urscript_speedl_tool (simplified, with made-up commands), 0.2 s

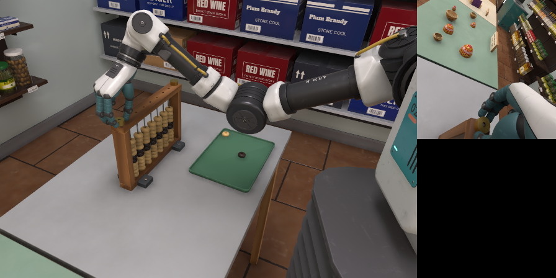R -204 420 686, 0 100 0, -67 0 -75, 20, tips 16 28 124, 24 64 126, 7 64 126, -10 40 66, -21 39 59. Base. Camera 650, 3 57 82, 100 -4 0

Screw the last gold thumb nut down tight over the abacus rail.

speedl(in_tool([0.003, 0.004, 0.002, -0.01, 0.00, 0.67]), a=5)
rq_move(240)
set_thumb([0.002, 0.023, -0.008])
set_index([-0.004, -0.002, -0.003])
set_middle([-0.005, -0.004, -0.007])
set_ring([0.000, 0.000, -0.006])
set_little([-0.001, 0.005, -0.006])
set_base([0.000, 0.000, 0.00])
